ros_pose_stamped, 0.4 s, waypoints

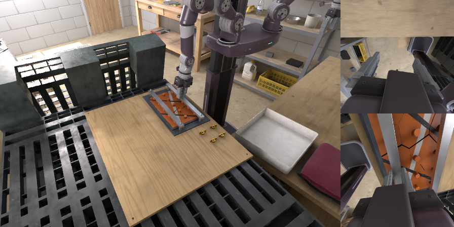R 79 -529 966, 0 -14 -99, 1 -99 14, 24. L 216 507 1207, 0 0 -100, 0 -100 0, 94. Base. Camera 905 -1067 1672, -66 37 -65, 50 87 -1
right_pose: {position: {x: 0.0790, y: -0.5292, z: 0.9659}, orientation: {x: 0.998, y: 0.004, z: 0.002, w: 0.070}}
right_gripper: {position: 0.0240}
left_pose: {position: {x: 0.2159, y: 0.5070, z: 1.2074}, orientation: {x: -1.000, y: 0.000, z: 0.000, w: 0.001}}
left_gripper: {position: 0.0940}
base: {forward: 0.0000, left: 0.0000, turn_left: 0.000}

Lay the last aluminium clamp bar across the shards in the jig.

right_pose: {position: {x: 0.0785, y: -0.5287, z: 0.9630}, orientation: {x: 0.998, y: 0.007, z: 0.000, w: 0.070}}
right_gripper: {position: 0.0005}
left_pose: {position: {x: 0.2159, y: 0.5075, z: 1.2072}, orientation: {x: -1.000, y: 0.000, z: -0.001, w: 0.001}}
base: {forward: 0.0000, left: 0.0001, turn_left: 0.000}
